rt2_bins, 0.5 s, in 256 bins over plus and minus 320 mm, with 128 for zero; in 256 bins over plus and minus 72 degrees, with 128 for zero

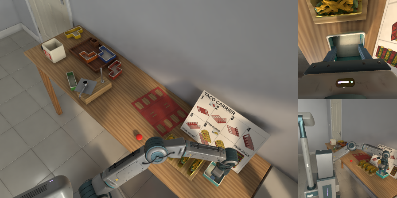R -201 -593 59, 1 0 -100, 25 -97 1, 70. Base. Camera -304 37 1300, 46 -40 -80, -58 -81 7

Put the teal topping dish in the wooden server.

0 136 132 162 128 128 149 80 128 128 128
